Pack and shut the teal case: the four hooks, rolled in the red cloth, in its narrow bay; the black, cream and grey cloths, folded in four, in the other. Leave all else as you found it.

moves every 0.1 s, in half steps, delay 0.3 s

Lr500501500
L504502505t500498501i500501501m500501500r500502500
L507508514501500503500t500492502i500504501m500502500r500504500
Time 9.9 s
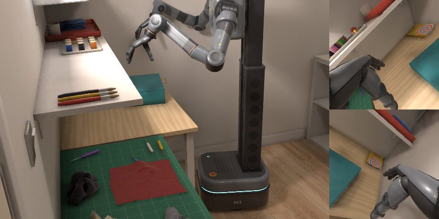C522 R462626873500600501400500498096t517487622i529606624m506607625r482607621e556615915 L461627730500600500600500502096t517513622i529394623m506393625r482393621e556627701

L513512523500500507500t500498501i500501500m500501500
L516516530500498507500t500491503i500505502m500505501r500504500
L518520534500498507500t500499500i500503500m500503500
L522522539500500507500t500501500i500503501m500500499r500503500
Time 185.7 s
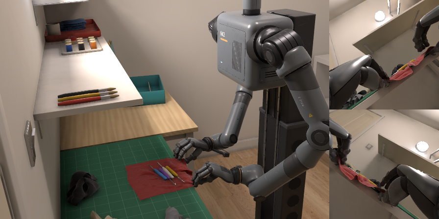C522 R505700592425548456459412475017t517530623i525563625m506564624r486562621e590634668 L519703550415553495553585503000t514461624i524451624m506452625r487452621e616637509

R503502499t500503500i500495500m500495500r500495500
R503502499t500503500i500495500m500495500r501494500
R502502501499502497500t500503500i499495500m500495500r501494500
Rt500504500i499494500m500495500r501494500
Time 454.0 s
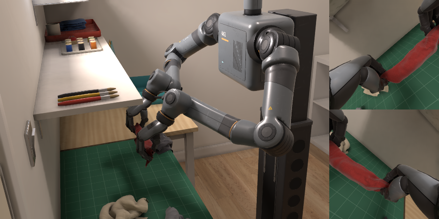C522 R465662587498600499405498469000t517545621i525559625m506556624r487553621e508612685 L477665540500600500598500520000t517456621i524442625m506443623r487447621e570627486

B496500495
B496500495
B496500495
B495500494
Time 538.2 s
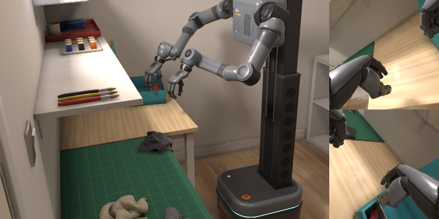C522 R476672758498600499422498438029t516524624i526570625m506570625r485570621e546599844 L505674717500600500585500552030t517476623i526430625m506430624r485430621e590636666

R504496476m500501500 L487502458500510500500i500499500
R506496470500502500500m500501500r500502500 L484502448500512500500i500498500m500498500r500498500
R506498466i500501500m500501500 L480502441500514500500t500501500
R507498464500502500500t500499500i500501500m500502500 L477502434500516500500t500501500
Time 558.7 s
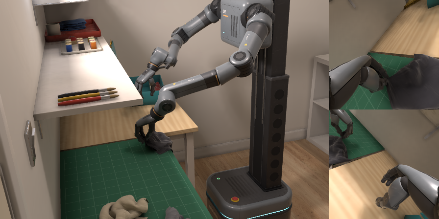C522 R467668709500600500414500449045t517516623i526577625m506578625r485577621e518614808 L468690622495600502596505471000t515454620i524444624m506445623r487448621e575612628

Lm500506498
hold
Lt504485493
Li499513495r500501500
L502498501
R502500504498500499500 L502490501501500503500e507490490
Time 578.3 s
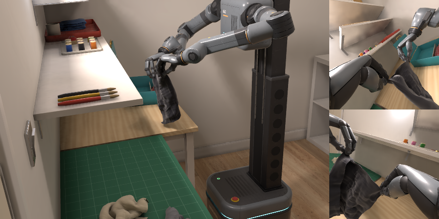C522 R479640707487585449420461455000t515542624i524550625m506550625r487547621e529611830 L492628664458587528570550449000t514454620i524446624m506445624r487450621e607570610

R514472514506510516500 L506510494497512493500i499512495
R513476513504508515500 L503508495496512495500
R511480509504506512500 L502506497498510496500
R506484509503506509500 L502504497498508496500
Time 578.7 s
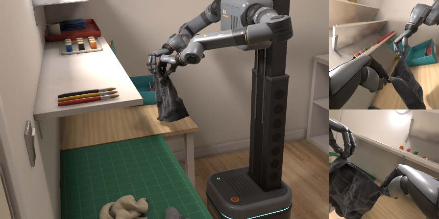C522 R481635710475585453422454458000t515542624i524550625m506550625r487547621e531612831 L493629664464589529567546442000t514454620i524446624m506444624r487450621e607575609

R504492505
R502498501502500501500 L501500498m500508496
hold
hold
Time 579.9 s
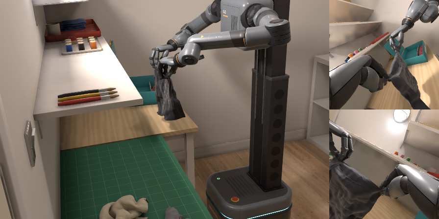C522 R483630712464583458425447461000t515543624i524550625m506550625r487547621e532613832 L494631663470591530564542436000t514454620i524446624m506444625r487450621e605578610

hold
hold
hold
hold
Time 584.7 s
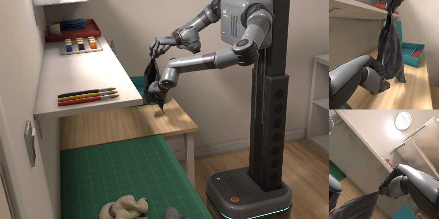C522 R481616705436577495428438469000t515542624i524549624m506550624r487547621e517615803 L486664686516584552588512454012t517467624i525439624m506440624r486439621e577598620

L499500497502496497500t500505500i500495500m500495500r500495500
L502500497502496497500t500502500i500498500m500498500r500498500
L502498494505496496500t500505500i500495500m500495500r500495500
L503498492505494496500t500502500i500498500m500498500r500498500
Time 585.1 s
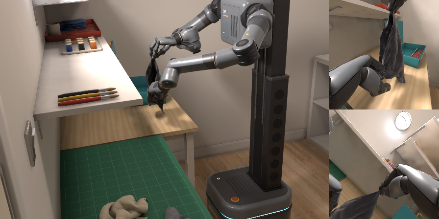C522 R481616704437577495428439468000t515542624i524549624m506550624r487547621e517615803 L485664686516583553589511456020t517471624i525435625m506435625r486435621e577598620

L503498492505494496500t500505500i500495500m500495500r500495500
L502498489505494496500t500502500i500498500m500498500r500498500
L504498483505490496500t500504500i500497500m500497500r500496500
L506496480507488497500t500502500r500498500
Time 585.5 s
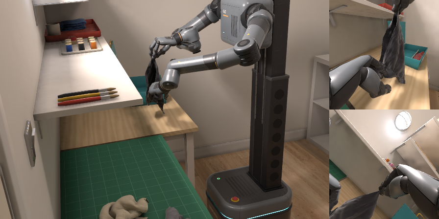C522 R481616704437577495428439468000t515542624i524549624m506550624r487547621e517615803 L486664684516581556591510459028t517475624i526431625m506431625r485431621e578598619

L509494475509486497500t500502500i500498500m500498500r500498500
L511494469508482496500t500502500m500498500r500499500
L511492466508480496500i500499500
L511492462509480497500i500499500r500499500
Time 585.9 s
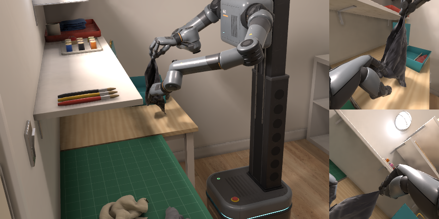C522 R481616705437577495428439468000t515542624i524549624m506550624r487547621e517615803 L487663681514578561594509467035t517479624i526428625m506428625r485427621e582598618

L512492460509480497500
L512492460511480495500t500501500i500499500m500499500r500499500e529486488
L511492462509482497500e527484489
L511490466507484497500t500501500i500499500r500499500
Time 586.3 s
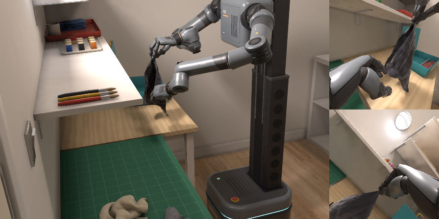C522 R481616705437577495428439468000t515542624i524549624m506550624r487547621e517615803 L489661673506573568598508482038t517480624i526426625m506426625r485426621e589596615

L511494473507486497500
L507496478507488497500
L503498488
hold
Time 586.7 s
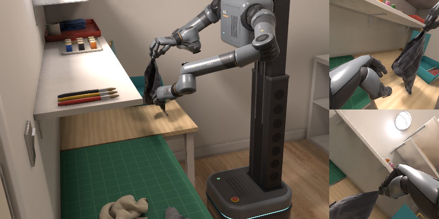C522 R481616704437577495428439468000t515542624i524549624m506550624r487547621e517615803 L491659665498569573600507496040t517481624i526425625m506425625r485425621e595592613

hold
hold
hold
hold
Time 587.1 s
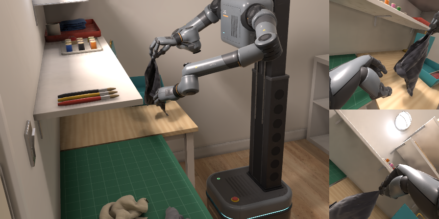C522 R481616704437577495428439468000t515542624i524549624m506550624r487547621e517615802 L492659663496567574600506500040t517481624i526425625m506425625r485425621e598592612

hold
hold
hold
hold
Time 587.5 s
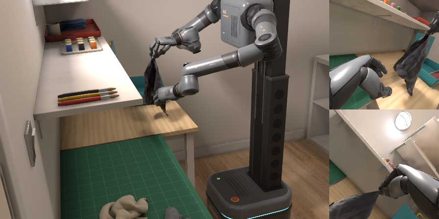C522 R481616704437577495428439468000t515542624i524549624m506550624r487547621e517615802 L492659663496567574600506500040t517481624i526425625m506425625r485425621e598592612

hold
hold
hold
hold
hold
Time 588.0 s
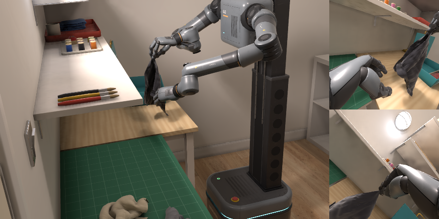C522 R481616704437577495428439468000t515542624i524549624m506550624r487547621e517615802 L492659663496567574600506500040t517481624i526425625m506425625r485425621e598592612

hold
hold
hold
hold
hold
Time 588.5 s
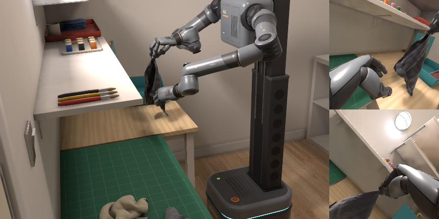C522 R481616704437577495428439468000t515542624i524549624m506550624r487547621e517615802 L492659663496567574600506500040t517481624i526425625m506425625r485425621e598592612

hold
hold
hold
hold
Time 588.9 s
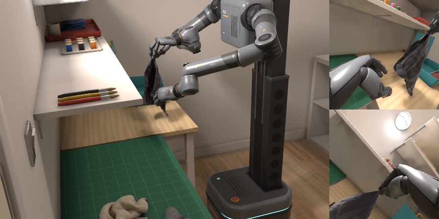C522 R481616704437577495428439468000t515542624i524549624m506550624r487547621e517615802 L492659663496567574600506500040t517481624i526425625m506425625r485425621e598592612

L489500502500504500500
L475500505498508499500
L464500510498512499500
L458504513498514499500
L452504514498516499500
L448502516498518499500i500501500m500501500r500501500
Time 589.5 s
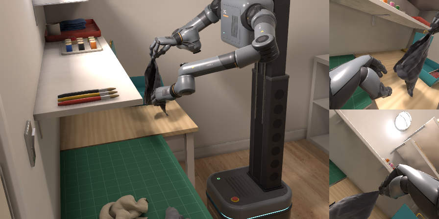C522 R481616704437577495428439468000t515542624i524549624m506550624r487547621e517615802 L489659663500567574600505496040t517481624i526425625m506425625r485425621e595594613

L449502519498518499500
L452504521498516499500
L457504522498516499500
L462504520497516498500t500499500
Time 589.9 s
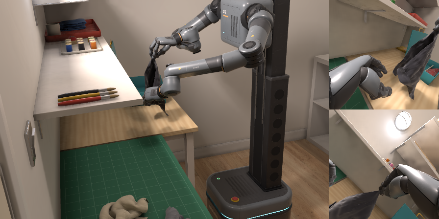C522 R481616704437577495428439468000t515542624i524549624m506550624r487547621e517615802 L478660667510568573598504483040t517481624i526425625m506425625r485425621e583600618

L470504523496514499500
L472506527497514501500r500501500
L473508530497514501500t500499500i500501500m500501500e449496543
L473510533496514499500i500500501m500501500
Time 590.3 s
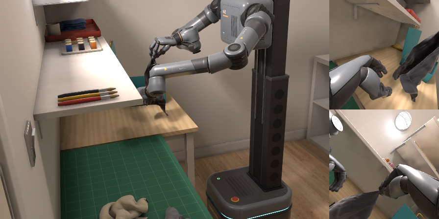C522 R481616704437577495428439468000t515542624i524549624m506550624r487547621e517615802 L469661671520568570596502470039t517481624i526426625m506426625r485426621e569603627

L477512535496512499500t500495500i500502500m500501500
L480512537497512501500t500499500i500501500r500501500
L486512532497508501500
L493514529497504501500
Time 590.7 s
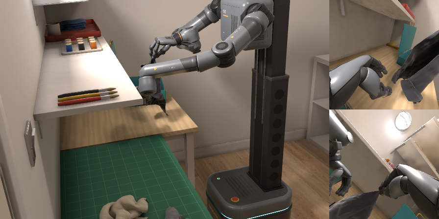C522 R481616704437577495428439468000t515542624i524549624m506550624r487547621e517615802 L464663678528570566592501460037t517480624i526426625m506427625r485427621e557603637

L499514523
L503516521500502500500
L506518521
L507520522
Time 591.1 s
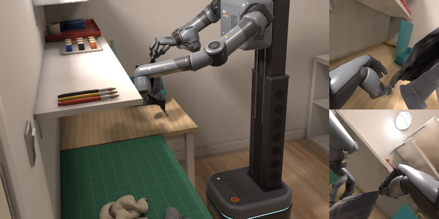C522 R481616705437577495428439468000t515542624i524549624m506550624r487547621e517615803 L461666685531571563589500455036t517479624i526427625m506427625r485427621e551604645

L509520518
L513520516
L512516511
L510512507
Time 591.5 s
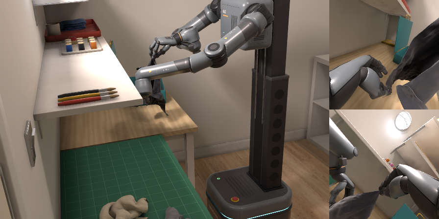C522 R481616705437577495428439468000t515542624i524549624m506550624r487547621e517615803 L463670690532571563589500455036t517479624i526427625m506427625r485427621e551606647

hold
hold
hold
hold
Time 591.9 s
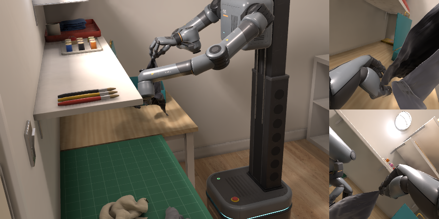C522 R481616704437577495428439468000t515542624i524549624m506550624r487547621e517615803 L465674692532571563589500455036t517479624i526427625m506427625r485427621e552608647

hold
L499500502
hold
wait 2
Lt500498500i500502500r500502500
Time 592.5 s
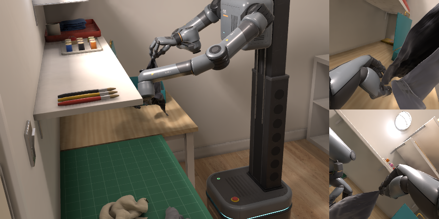C522 R481616704437577495428439468000t515542624i524549624m506550624r487547621e517615803 L465674692532571563589500455036t517479624i526427625m506427625r485427621e552608647

Lt501492498i500505499m500502499
Lt500498500i500502500m500501500r500502500
Lt501493499i500504499m500503500
Lt500501501i500501501m500501501r500502500
Li500501500r500503500
Lt500493498i500505499m500503499
